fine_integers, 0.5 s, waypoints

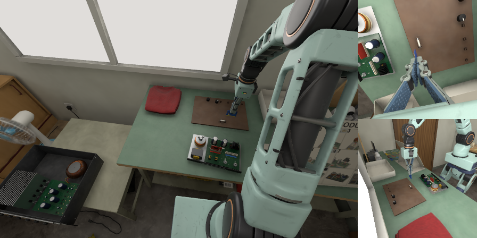R 533 -71 137, 2 0 -100, 100 -10 2, 0. Base. Camera -4 143 696, 62 7 -78, 11 -99 0
53339,-7114,13661,23193,21020,210,48,0,0,0

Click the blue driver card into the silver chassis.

34898,-7341,11676,23821,20406,19,0,-3,-15,0
